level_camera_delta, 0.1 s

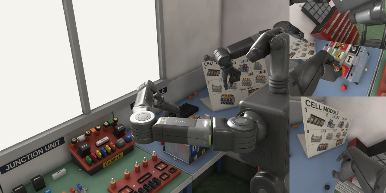R 399 671 1529, 0 100 0, 69 0 73, 21, tips 15 22 124, 15 72 126, 6 44 74, -10 41 66, -22 39 59. L 72 736 1264, 0 100 1, -98 0 -18, 1, tips 15 -35 124, 16 -59 126, 7 -43 74, -10 -40 66, -22 -39 59. Base. Camera 1724, -3 41 91, 100 8 0

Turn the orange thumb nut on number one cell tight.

R500500500500500500499t500500500i499500500m500500499r500500500l500500500 L500505498499560501501t500500500i500499499m500500500r500500500l501500499 B500500500
